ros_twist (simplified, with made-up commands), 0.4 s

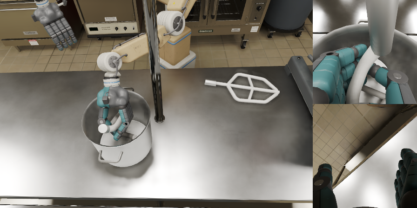R 661 -242 217, 0 0 -100, 0 100 0, 156, tips 0 -96 181, 43 93 184, 14 93 184, -14 93 184, -43 93 184. L 792 452 180, 43 48 -77, 74 -68 -1, 0, tips 0 8 176, 43 -6 182, 14 -6 182, -14 -6 182, -43 -6 182. Camera 945 904 918, -38 -47 -80, -73 69 -6

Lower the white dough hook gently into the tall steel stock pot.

right_twist: {linear: {x: 0.000, y: -0.001, z: 0.000}, angular: {x: 0.00, y: 0.00, z: 0.00}}
right_gripper: {position: 0.156}
right_thumb: {thumb_x: 0.000, thumb_y: 0.000, thumb_z: 0.000}
right_index: {index_x: 0.000, index_y: 0.000, index_z: 0.000}
right_middle: {middle_x: 0.000, middle_y: 0.000, middle_z: 0.000}
right_ring: {ring_x: 0.000, ring_y: 0.000, ring_z: 0.000}
right_little: {little_x: 0.000, little_y: 0.000, little_z: 0.000}
left_twist: {linear: {x: 0.017, y: 0.044, z: -0.019}, angular: {x: 0.07, y: -0.28, z: 0.04}}
left_gripper: {position: 0.000}
left_thumb: {thumb_x: 0.000, thumb_y: 0.052, thumb_z: 0.024}
left_index: {index_x: 0.000, index_y: -0.022, index_z: 0.010}
left_middle: {middle_x: 0.000, middle_y: -0.028, middle_z: 0.010}
left_ring: {ring_x: 0.000, ring_y: -0.027, ring_z: 0.010}
left_little: {little_x: 0.000, little_y: -0.022, little_z: 0.010}
